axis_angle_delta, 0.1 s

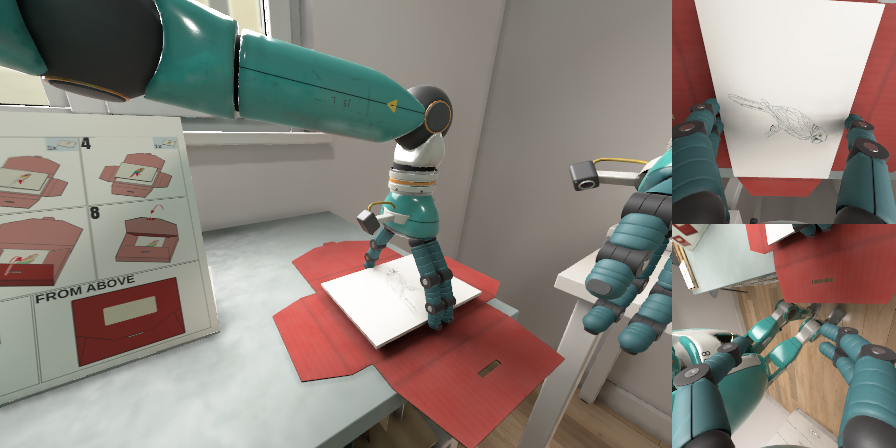R 341 -210 850, -30 62 -73, 31 -66 -68, 80, tips 0 -49 146, 12 48 147, -12 48 147. L 507 -97 754, 0 1 -100, 87 49 1, 126, tips 0 77 144, 12 -76 146, -12 -76 146. Base. Head 0 20. Camera 191 0 969, 94 0 -34, 0 -100 0

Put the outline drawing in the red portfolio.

right gripper: 8.1; thumb: 0.0 0.0 0.0; index: 0.0 0.0 0.0; middle: 0.0 0.0 0.0
left position: 0.0 0.2 -0.5; gripper: 12.1; thumb: 0.0 -0.9 0.4; index: 0.0 0.7 0.3; middle: 0.0 0.7 0.2
base: 0.0 0.0 0.0
